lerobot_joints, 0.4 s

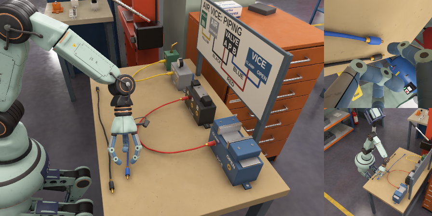R joints 13 9 114 -48 54 120, 370 -248 50, -11 -63 -77, -13 -76 64, 36, tips 0 28 102, 22 13 146, -21 12 147. Torso joints 106. Base. Camera 342 -771 711, 22 73 -64, 96 -28 1
{"j1.pos": 12.8, "j2.pos": 9.4, "j3.pos": 114.4, "j4.pos": -48.2, "j5.pos": 53.8, "j6.pos": 120.1, "grip.pos": 25, "thumb_x.pos": 0.0, "thumb_y.pos": 28.2, "thumb_z.pos": 102.0, "index_x.pos": 21.6, "index_y.pos": 12.5, "index_z.pos": 146.4, "middle_x.pos": -21.3, "middle_y.pos": 12.4, "middle_z.pos": 146.6, "t1.pos": 106.5, "forward.pos": 0.0, "left.pos": 0.0, "turn_left.pos": 0.0}

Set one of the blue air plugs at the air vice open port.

{"j1.pos": 13.5, "j2.pos": 12.6, "j3.pos": 115.1, "j4.pos": -50.6, "j5.pos": 50.8, "j6.pos": 123.3, "grip.pos": 25, "thumb_x.pos": 0.0, "thumb_y.pos": 28.1, "thumb_z.pos": 102.1, "index_x.pos": 21.5, "index_y.pos": 12.5, "index_z.pos": 146.4, "middle_x.pos": -21.2, "middle_y.pos": 12.4, "middle_z.pos": 146.6, "t1.pos": 106.4, "forward.pos": -0.1, "left.pos": 0.0, "turn_left.pos": 0.0}
